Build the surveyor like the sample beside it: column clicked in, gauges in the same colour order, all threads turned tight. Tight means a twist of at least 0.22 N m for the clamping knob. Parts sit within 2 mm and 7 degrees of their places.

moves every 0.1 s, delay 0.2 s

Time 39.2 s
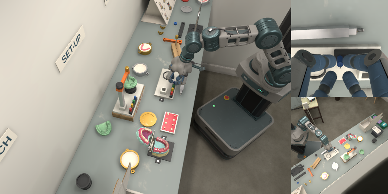C555 R538717433481598503414485451022t500480658i521500657m500521657r480500657e622641428

R502450511497501507500t500475500i525500500m500525500r475500500
R503445514497502509500
R503442515497502509500i511500500m500511500
R503440515496502509500
R503440515496502509500
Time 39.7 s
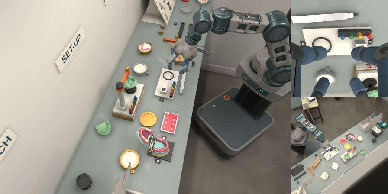C555 R539688439469595501416473454072t500454658i545500658m500545657r455500657e630634431

R503448513497502508500
R502457510497501507500
R501462509497501506500
R502470511497501505500
R502478511497500504500
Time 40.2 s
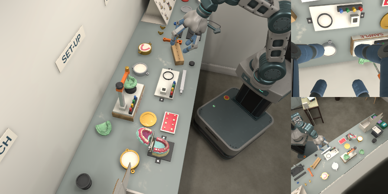C555 R540662445456590498419459458074t500453658i546500658m500546657r454500657e632628439

R502481510497500504500
R501482511497500503500
R502482511497500503500
R502482516497501503500
R503483518498503503500
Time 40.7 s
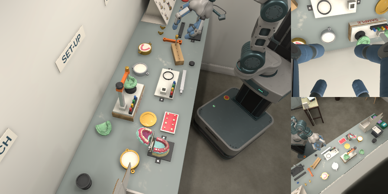C555 R541648451448585496422451461074t500453658i546500658m500546657r454500657e628626458

R504484520498503502500
R504485520499503501500e509500531
R505485528499505501500e510500525
R508485539500508500500e508500525
R510487553501511500500e508500525
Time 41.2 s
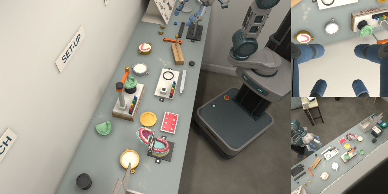C555 R543640461445584497422448467074t500453658i546500658m500546657r454500657e631626477

R511493561502512500500
R511499559502513500500
R510503556502514500500
R509506553502513500500
R508507547502510500500
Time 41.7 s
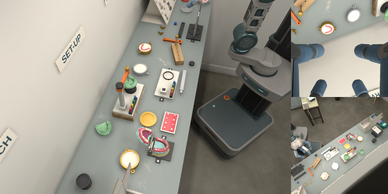C555 R548636490446584511416448483074t500453658i546500658m500546657r454500657e636626486

R508509543501507500500
R508512541501506500500
R507514538501506500500
R505514531501505500500
R504512523501504500500
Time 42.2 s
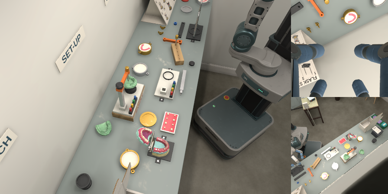C555 R553642517449583521415448496074t500453658i546500658m500546657r454500657e639627486

R503506513501503500500
hold
hold
hold
R500500500 B500500502
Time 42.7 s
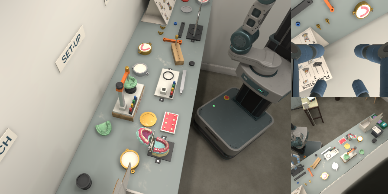C555 R554645523449583524415448499074t500453658i546500658m500546657r454500657e637627482

B500500510
B500500523
R500500499 B500500538
R500500498 B500500550
B500500559
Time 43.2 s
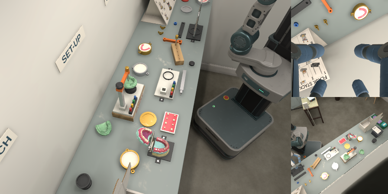C555 R552645518448583522415448495074t500453658i546500658m500546657r454500657e636627478

R500499499 B500500566
B500500571
B500500573
B500500573
B500500570
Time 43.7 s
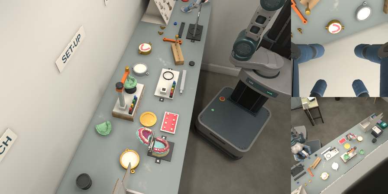C555 R546645484445583509418448475074t500453658i546500658m500546657r454500657e637627466

B500500565
B500500557
B500500546
B500500534
B500500521
